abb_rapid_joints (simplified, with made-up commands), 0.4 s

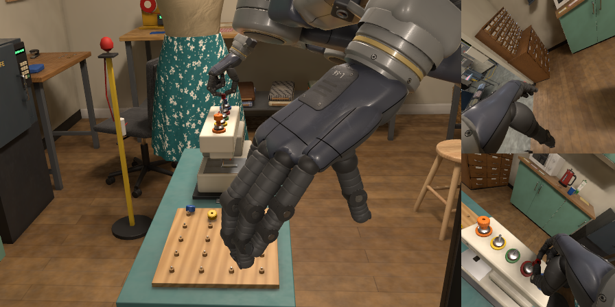R joints 83 71 -65 48 91 -74 -47, 448 -618 256, -1 13 -99, 99 11 0, 3, tips 18 33 106, 19 58 109, 6 45 63, -10 42 56, -22 42 51. L joints -3 106 73 106 -73 -100 -83, 379 469 451, 0 0 -100, -96 -29 0, 96, tips 15 12 123, 21 -106 124, 4 -106 125, -13 -107 122, -28 -104 102. Torso joints 668. Base. Camera 437 805 661, 0 -92 -39, -100 2 -4
T_ROB_R: MoveAbsJ [82.6,71.4,-64.6,47.9,91.2,-74.3,-47.2], v10, fine, tool0;
T_ROB_R: g_MoveTo 2.8;
T_ROB_R: Set_thumb [17.9,33.5,106.2];
T_ROB_R: Set_index [18.8,57.7,108.6];
T_ROB_R: Set_middle [6.2,44.8,62.5];
T_ROB_R: Set_ring [-9.8,42.1,56.3];
T_ROB_R: Set_little [-21.9,41.6,51.3];
T_ROB_L: MoveAbsJ [-3.1,106.0,72.6,105.8,-72.9,-99.5,-83.0], v10, fine, tool0;
T_ROB_L: g_MoveTo 96.0;
T_ROB_L: Set_thumb [15.1,12.0,123.1];
T_ROB_L: Set_index [21.1,-105.7,124.2];
T_ROB_L: Set_middle [4.0,-106.2,125.3];
T_ROB_L: Set_ring [-12.5,-106.9,121.5];
T_ROB_L: Set_little [-28.1,-104.4,102.2];
Set_torso [667.6];
Set_base [0.0,0.0,0.0];

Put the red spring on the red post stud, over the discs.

T_ROB_R: MoveAbsJ [82.3,71.1,-64.6,47.5,91.1,-74.1,-47.5], v10, fine, tool0;
T_ROB_R: g_MoveTo 0.4;
T_ROB_R: Set_thumb [18.1,40.2,102.8];
T_ROB_R: Set_index [19.8,48.8,103.9];
T_ROB_R: Set_middle [6.2,44.8,62.4];
T_ROB_R: Set_ring [-9.9,41.8,56.3];
T_ROB_R: Set_little [-21.4,41.2,51.7];
